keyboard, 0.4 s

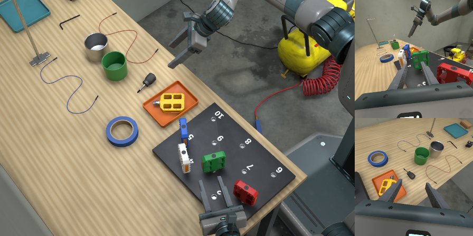R -72 1359 1101, -62 79 1, 2 1 100, 82. L 45 1391 621, -21 26 94, 98 0 21, 48. Camera 1501, -3 85 52, 100 4 0

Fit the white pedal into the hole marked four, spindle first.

esc
